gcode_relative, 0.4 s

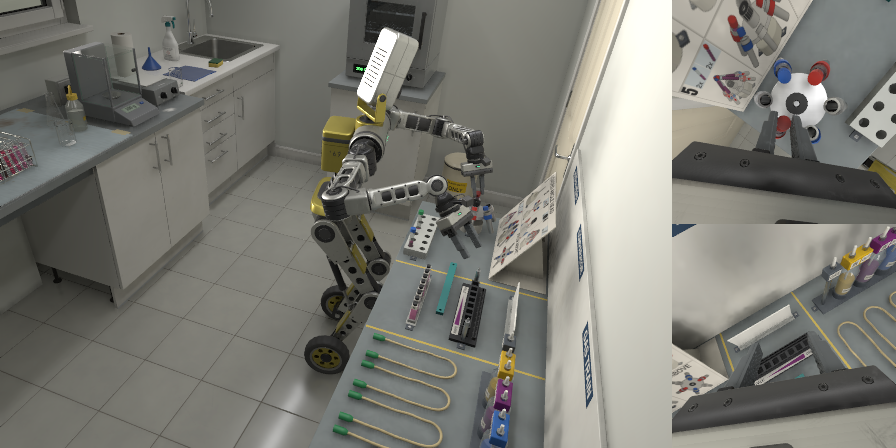R 419 -546 1050, 61 -35 -71, -50 -87 0, 64. L 489 29 934, 26 -22 -94, -95 -21 -21, 19. Base. Camera 210 -1793 1886, -12 83 -55, 98 19 6

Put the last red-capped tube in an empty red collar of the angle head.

T2 G91 G1 X2.1 Y13.0 Z-22.4 A0.0 B0.0 C0.0 S14.9
